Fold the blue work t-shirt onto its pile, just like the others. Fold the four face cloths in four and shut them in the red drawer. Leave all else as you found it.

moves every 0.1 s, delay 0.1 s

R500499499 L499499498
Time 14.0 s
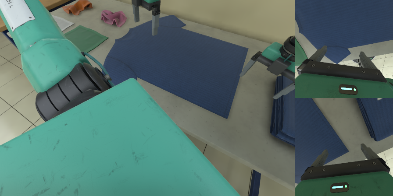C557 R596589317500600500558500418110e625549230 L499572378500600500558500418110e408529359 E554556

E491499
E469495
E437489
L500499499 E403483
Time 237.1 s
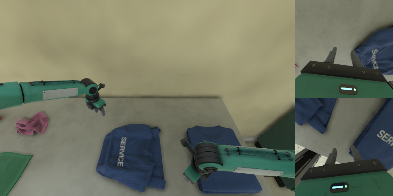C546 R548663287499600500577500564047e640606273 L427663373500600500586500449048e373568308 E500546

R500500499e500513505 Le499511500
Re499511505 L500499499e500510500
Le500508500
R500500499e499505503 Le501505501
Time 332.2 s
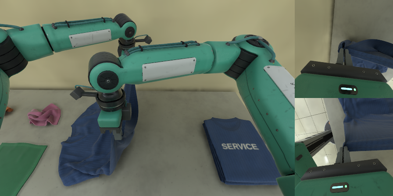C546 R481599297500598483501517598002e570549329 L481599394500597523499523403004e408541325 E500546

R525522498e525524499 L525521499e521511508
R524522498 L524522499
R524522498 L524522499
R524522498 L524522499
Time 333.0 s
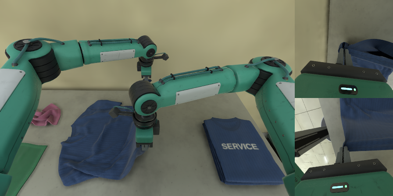C546 R499617296500598483501517598002e588562326 L500617394500597523499523403004e422550330 E500546

R524523498 L524523499e525514503
R524523498 L523523499e527513503
R524523498 L523523499
R522522498 L522522499
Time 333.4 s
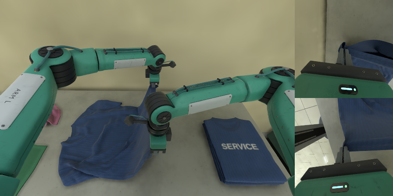C546 R511628296500598483501517598002e601569321 L511628394500597523499523403004e435557331 E500546

R514514498 L514513499
hold
hold
hold
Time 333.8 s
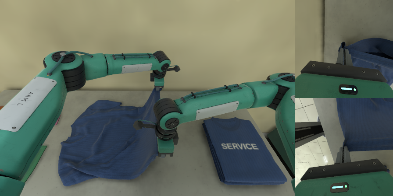C546 R514632296500598483501517598002e605571319 L515632393500597524499524403004e438559331 E500546

hold
hold
hold
L499499499
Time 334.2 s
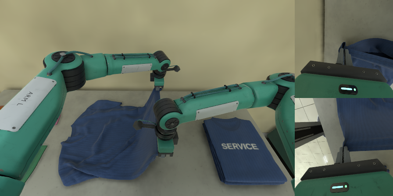C546 R514632296500598483501517598002e605571319 L515632394500597524499524403004e438559331 E500546

hold
hold
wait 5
R504508499 L504507499
R509517499 L509516499
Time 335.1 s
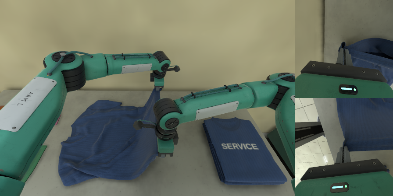C546 R515633296500598483501517598002e606572319 L516633394500597524499524403004e439560331 E500546

R512522499 L512521499
R512521499 L512520499
R511521499e511508492 L512520498
R511522499 L511520499
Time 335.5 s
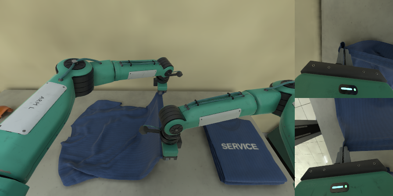C546 R520642296500598482501518598002e611576315 L521643393500597523499523403004e445567331 E500546

R511522499 L512520499
R510520499 L511520499
R506512500 L507512498
R502505499
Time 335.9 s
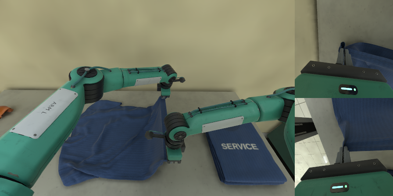C546 R524650296500598482501518598002e615580312 L525651393500597523499523403004e451572329 E500546

hold
hold
hold
R499499499
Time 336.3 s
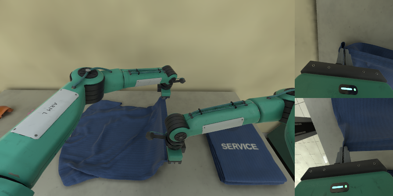C546 R524651296500598483501517598002e615580312 L525651393500597524499524403004e451572329 E500546

B500496500
B500485499
B500469499
B500456498
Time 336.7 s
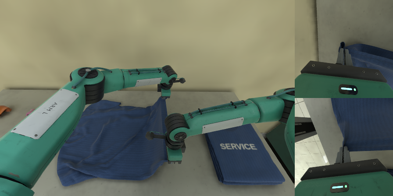C546 R525650296500598483501517598002e618580312 L526650393501597524499524403004e454572329 E500546

B500450498
B499455497
B499467498
L494498500 B500484499
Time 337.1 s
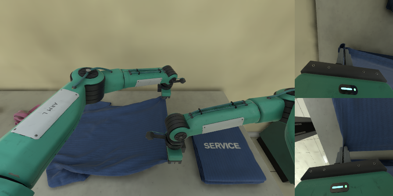C546 R523651296499598483501517598002e612580312 L524651393499597523499523403004e448572329 E500546

R492498498
hold
hold
hold
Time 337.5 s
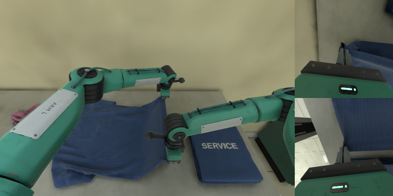C546 R524650296500598483501517598002e615580312 L525651393500597523499523403004e452572329 E500546

hold
hold
hold
hold
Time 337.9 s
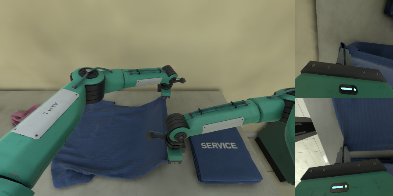C546 R524651296500598483501517598002e615580312 L525651393500597524499524403004e451572329 E500546

hold
hold
L500499498500500500500
L499499499
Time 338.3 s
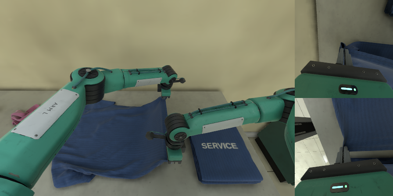C546 R524651296500598483501517598002e615580312 L525651393500597523499523403004e451572329 E500546

R499499499
hold
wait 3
R499501498 L499500499
R499506498e500507500 L499505499e502508499
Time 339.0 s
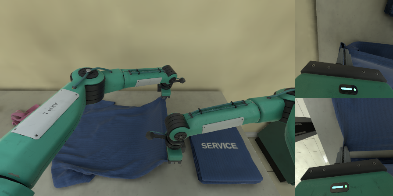C546 R524651297500598483501517598002e615580312 L525651393500597523499523403004e451572329 E500546

R499514499e500515500 L499514499e502517499
R499521499e500522500 L499521499e502524499
R499524499e500524500 L499524500e503526499
R499524498e500524500 L499523499e503526499
